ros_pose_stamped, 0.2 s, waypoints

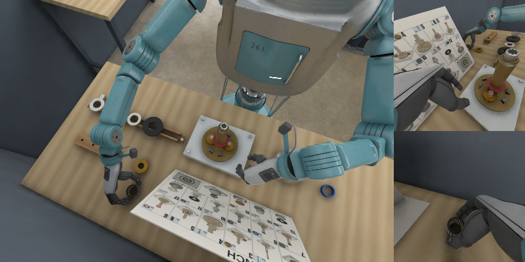R 693 -271 23, 8 47 -88, 99 -17 0, 57, tips 15 11 124, 21 83 125, 4 83 125. L 478 46 123, -38 -32 -87, -86 47 20, 14, tips 15 -26 125, 16 -67 126, 6 -44 74. Base. Camera 643 -20 725, -32 -17 -93, -39 92 -4
right_pose: {position: {x: 0.6928, y: -0.2711, z: 0.0230}, orientation: {x: -0.742, y: -0.624, z: -0.188, w: 0.158}}
right_gripper: {position: 0.0569}
right_thumb: {thumb_x: 0.0151, thumb_y: 0.0109, thumb_z: 0.1244}
right_index: {index_x: 0.0212, index_y: 0.0825, index_z: 0.1255}
right_middle: {middle_x: 0.0043, middle_y: 0.0831, middle_z: 0.1253}
left_pose: {position: {x: 0.4777, y: 0.0458, z: 0.1233}, orientation: {x: 0.514, y: -0.819, z: 0.036, w: 0.251}}
left_gripper: {position: 0.0141}
left_thumb: {thumb_x: 0.0149, thumb_y: -0.0265, thumb_z: 0.1249}
left_index: {index_x: 0.0156, index_y: -0.0672, index_z: 0.1257}
left_middle: {middle_x: 0.0060, middle_y: -0.0441, middle_z: 0.0738}
base: {forward: 0.0000, left: 0.0000, turn_left: 0.000}

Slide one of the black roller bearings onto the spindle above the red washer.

right_pose: {position: {x: 0.6929, y: -0.2707, z: 0.0225}, orientation: {x: -0.743, y: -0.625, z: -0.184, w: 0.154}}
right_gripper: {position: 0.0573}
right_thumb: {thumb_x: 0.0152, thumb_y: 0.0105, thumb_z: 0.1244}
right_index: {index_x: 0.0214, index_y: 0.0831, index_z: 0.1255}
right_middle: {middle_x: 0.0040, middle_y: 0.0832, middle_z: 0.1253}
left_pose: {position: {x: 0.4777, y: 0.0457, z: 0.1234}, orientation: {x: 0.514, y: -0.819, z: 0.036, w: 0.251}}
left_gripper: {position: 0.0145}
left_thumb: {thumb_x: 0.0150, thumb_y: -0.0266, thumb_z: 0.1249}
left_index: {index_x: 0.0155, index_y: -0.0672, index_z: 0.1256}
left_middle: {middle_x: 0.0060, middle_y: -0.0441, middle_z: 0.0740}
base: {forward: -0.0001, left: -0.0001, turn_left: 0.000}
